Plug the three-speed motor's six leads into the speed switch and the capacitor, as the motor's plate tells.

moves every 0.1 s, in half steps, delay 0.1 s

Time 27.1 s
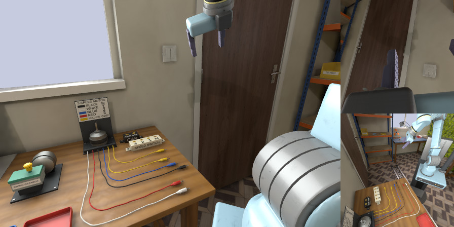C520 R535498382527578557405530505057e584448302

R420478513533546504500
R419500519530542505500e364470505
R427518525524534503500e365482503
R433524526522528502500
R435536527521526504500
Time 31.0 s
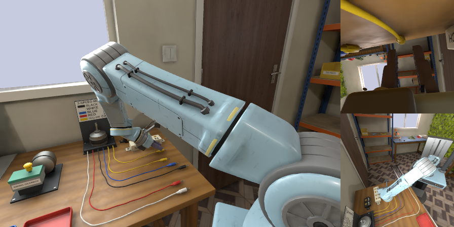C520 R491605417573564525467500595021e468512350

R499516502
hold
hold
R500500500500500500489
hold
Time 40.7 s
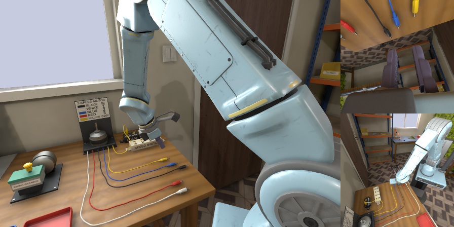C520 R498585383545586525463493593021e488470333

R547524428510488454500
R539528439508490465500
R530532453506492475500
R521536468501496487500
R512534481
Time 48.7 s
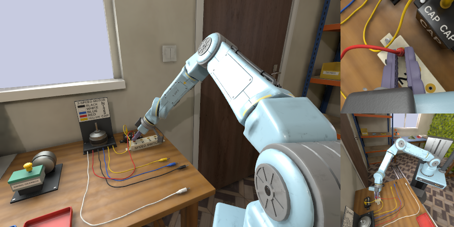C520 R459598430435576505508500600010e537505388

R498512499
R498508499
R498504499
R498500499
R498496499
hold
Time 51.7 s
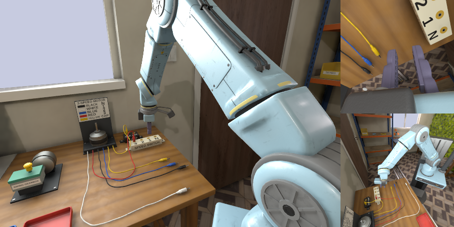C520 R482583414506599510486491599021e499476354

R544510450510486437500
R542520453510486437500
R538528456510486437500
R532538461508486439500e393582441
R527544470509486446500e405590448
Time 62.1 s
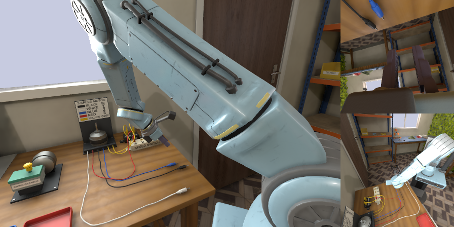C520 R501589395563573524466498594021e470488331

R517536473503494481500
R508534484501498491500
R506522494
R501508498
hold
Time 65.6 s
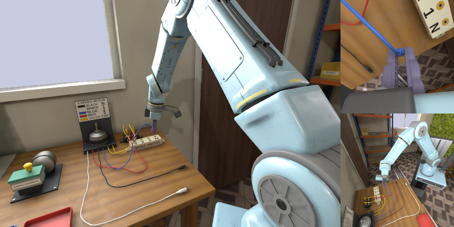C520 R481581419475597506496493600010e522475365

R448524559491514558500
R449530553492514557500
R459534542494512543500
R468536532495508530500
R475536517
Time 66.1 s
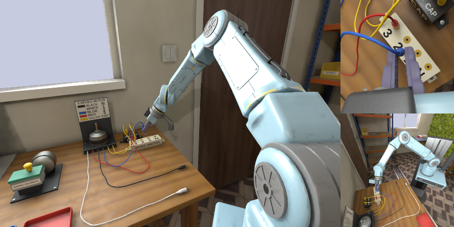C520 R469589431438578505508500600010e542495384

R486534507498502506500
R490520501
R497508501500500500500
hold
hold
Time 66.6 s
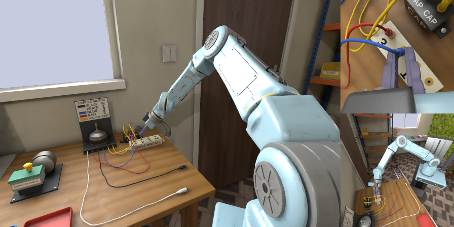C520 R467594433436577505508500600010e542501386

R500502500
R499502502
R498504503
R499508502
R498510499
R500510500
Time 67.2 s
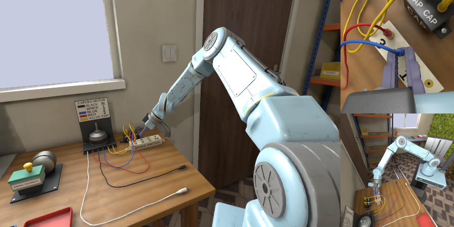C520 R467595433436577505508500600010e541502387

R500510500
R500514500
R500514500
R500516500
R500516500
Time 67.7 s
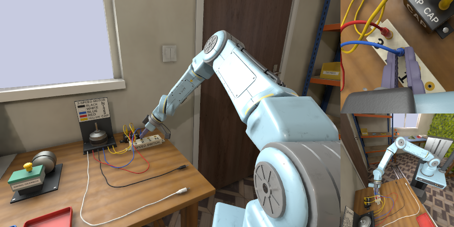C520 R467597433435576505508500600010e542504388

R500520500
R498522499
R498526499
R498526499
hold
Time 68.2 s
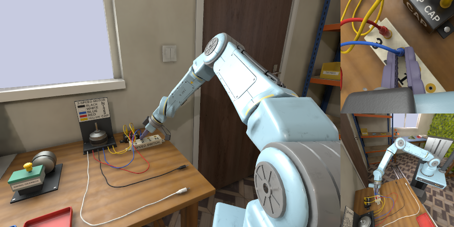C520 R467599433435576506508499600010e542505388

hold
R500516500
R500512500
R500508500
R498504499
R499500497
R501498498
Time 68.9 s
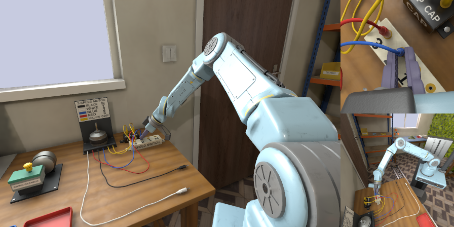C520 R467599433436576506508500600010e542505388

R501496498
hold
hold
R500500500500500500500
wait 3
R500500500500500500510
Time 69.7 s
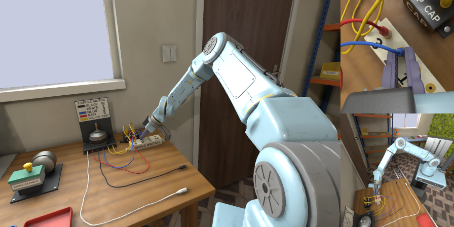C520 R467599433436576505508500600010e541505388

hold
hold
hold
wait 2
R514486493
R531470485499500497500
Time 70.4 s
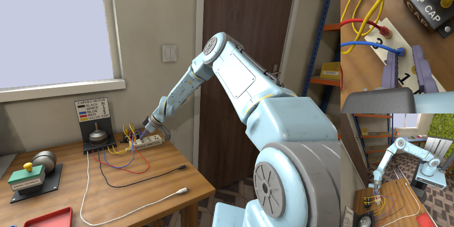C520 R467598433436576505508500600021e543503387

R546460470501496487500
R550460451504492472500
R556460431506488457500
R561464416509486446500
R561470406510484440500e399400395
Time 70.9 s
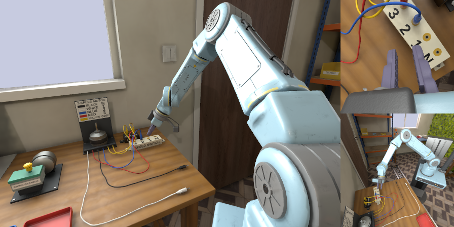C520 R481588420456590505501495600021e533478371

R558476402510484437500e402422397
R554486404510484440500e408442403
R550492408511486443500e413460410
R545496408510486444500e417476418
R543500407508486443500e422488426
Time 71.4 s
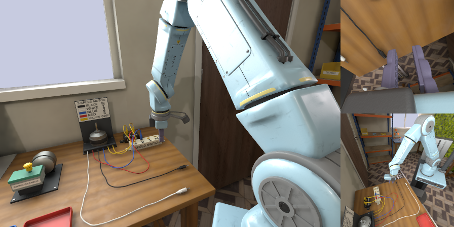C520 R495583394507599511483490598021e510464346

R544508405509486442500e425500435
R546514403512484441500e426512448
R543518407512484441500e414528452
R539524413510486444500
R533530423510488452500
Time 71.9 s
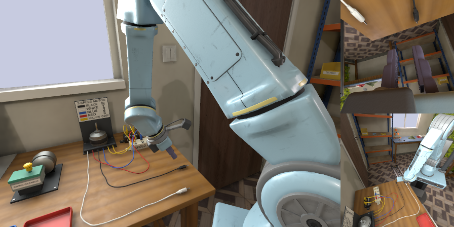C520 R507586368553582523466495594021e488469331

R527534439508490462500
R521536456505492474500
R515538474501496487500
R509530487
R503516495
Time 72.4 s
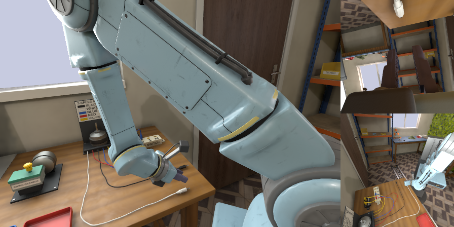C520 R513595356570564531459500591021e471483325

R499504497
hold
hold
R496518507
R490536512500502500500
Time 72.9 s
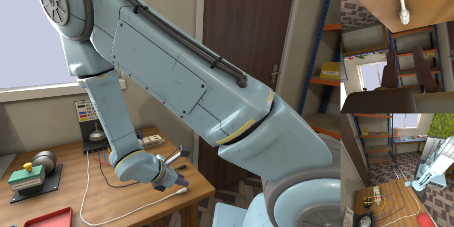C520 R513597355570565531459501591021e470484326

R491540511501502498500
R496536507
R498528503502500501500
R499522502
R500512500
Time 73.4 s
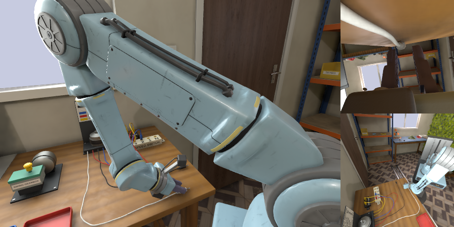C520 R511606357570564531460500592021e465494328

hold
hold
R499500502500500500489
hold
hold
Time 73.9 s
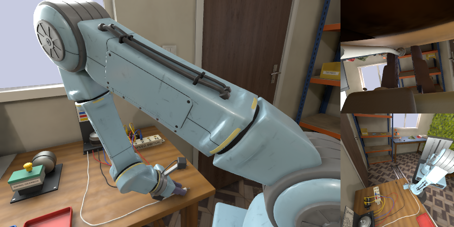C520 R511607358570564531460500592011e464494329

hold
hold
R500498500500500500497
hold
R500500500
hold
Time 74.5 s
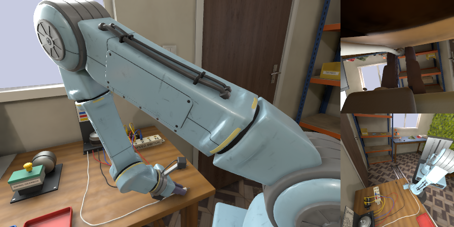C520 R511607358570564531460500592011e464494328

R499498502500500500495
R499480502
R500458504500502504500
R496440514497504515500
R489434528494508527500
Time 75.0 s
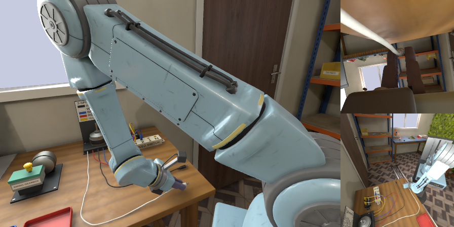C520 R510599359567568529461498592010e472484329

R480434549493510541500
R473436568491512551500
R468446584489514555500e624428540
R464460593489514555500e603458540
R460474596491514554500e586480548
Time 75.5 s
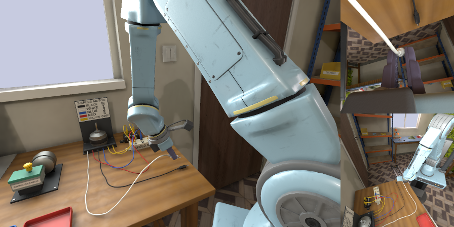C520 R502583378532593516475492596010e503463338

R462484592493512552500e579496558
R460492591491512551500e578510567
R458498594490512553500e579524577
R457504596490514553500e580536582
R456508595491514554500e584550587
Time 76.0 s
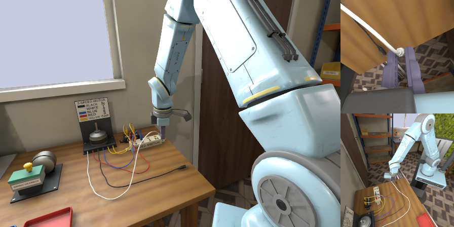C520 R492581405487599508491491599010e524466357

R454514594490514556500e591566592
R455518592490512556500
R456524586491512551500
R461528572492512545500
R465530558494510534500
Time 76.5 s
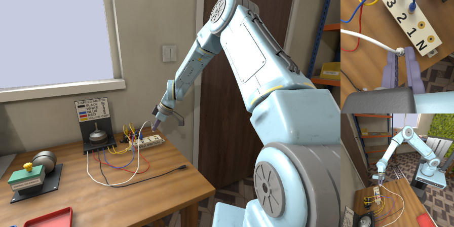C520 R481585429444583505505497600010e547488379

R472534544496506521500
R475536527498502511500
R481534514
R490524505499500502500
R496512500
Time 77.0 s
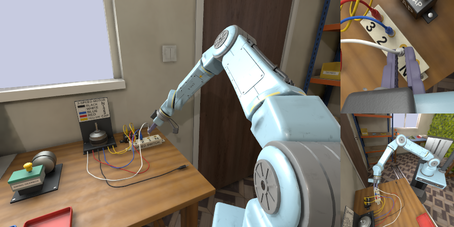C520 R476593436436577505508500600010e549502387

hold
hold
R497502501
R493502503
R493504503
R497508501
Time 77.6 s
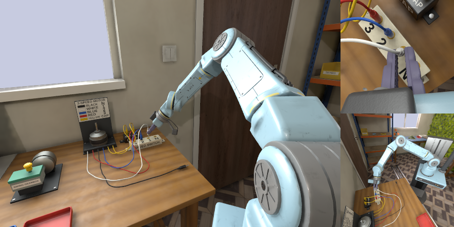C520 R474594437436576505508500600010e548503387

R500510500
R500510500
R500510500
R500514500
R500512500
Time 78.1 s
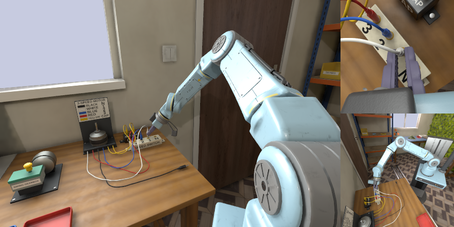C520 R474596437436576505508500600010e548505388

R500512500
R500514500
R500516500
R500518500
R500518500
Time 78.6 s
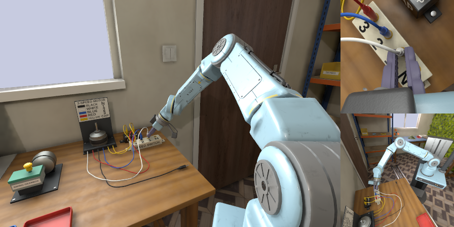C520 R474599437435576506508500600010e548506389

R500520500
hold
hold
R500516500
R500510500
R500506500
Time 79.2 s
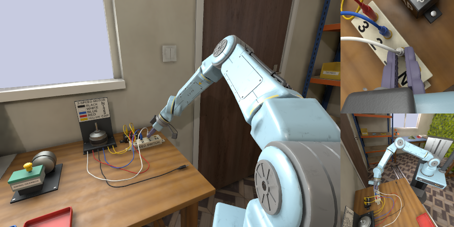C520 R474599437435576506508499600010e549507389

R500502500
R500498500
R500496500
hold
hold
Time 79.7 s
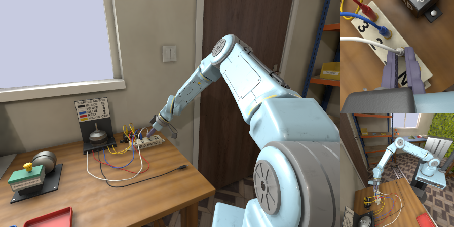C520 R474599437436577505508500600010e548506389

R500500500
hold
hold
hold
R500500500500500500510
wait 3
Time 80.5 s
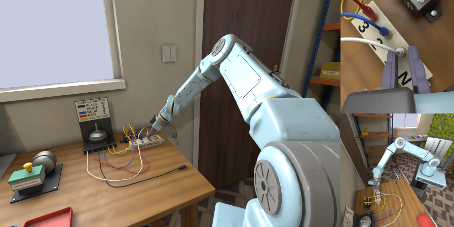C520 R474599437436577505508500600021e548506389

hold
hold
R515486495
R529472488499500497500
R541462477504496483500
R545460467508490469500
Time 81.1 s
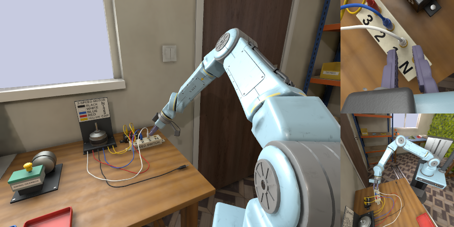C520 R480594434440580505507498600021e549498385

R549460458509486456500
R551464450510482447500
R548470443512482444500
R549476439513482442500
R547482435512482441500e402444420
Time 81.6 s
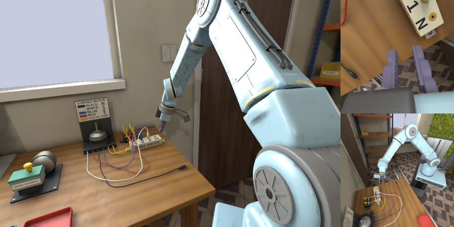C520 R494584420481598509488489599021e527474366

R545488434512484441500e413460428
R546496432513482442500e416474431
R543502430513482442500e415486436
R540508431513482442500e415500443
R539514432513482442500e413512451
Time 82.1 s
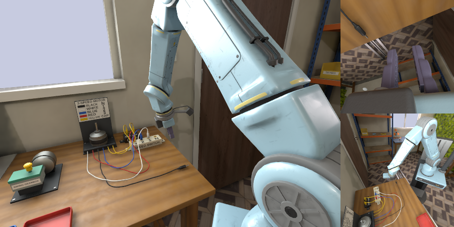C520 R506583401530593521467489594021e505468348

R536520437513484442500e400530452
R532526442514484445500
R528534449511484453500
R523538460509488460500
R516538475506492475500
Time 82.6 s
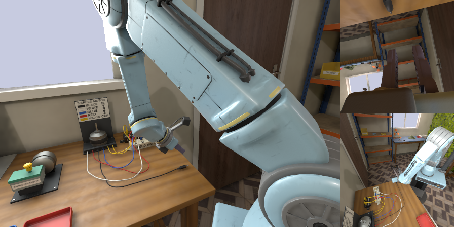C520 R514591387564568536451499587021e479481337

R509536487502496489500
R503522495
R501508498
hold
R500500500
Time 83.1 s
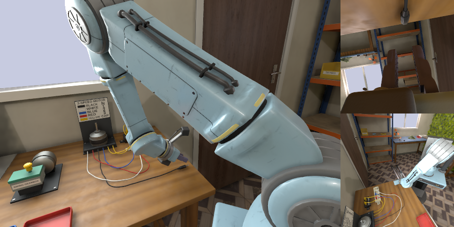C520 R515596385566565538450501586021e473487336

R499502502
R496516507503506499500
R491532511503512499500
R491540511500512500500
R496538507500510500500
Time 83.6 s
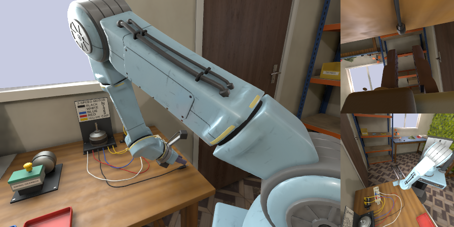C520 R514602387569564534455500590021e472493340

R498532503
R497524501
R500512500
R499504502
hold
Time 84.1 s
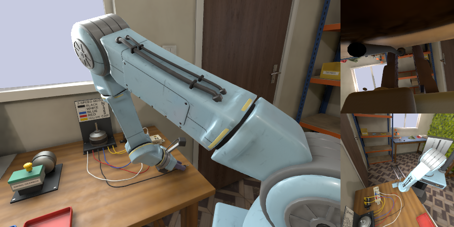C520 R513607387570564533458500591021e470498343

hold
R500500500500500500489
hold
hold
hold
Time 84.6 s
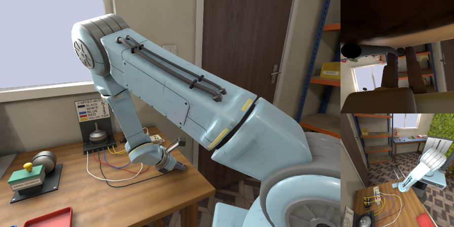C520 R513607387570564533458500591011e470498343

hold
R499500502500500500497
hold
R500500500
hold
R500498500500500500495
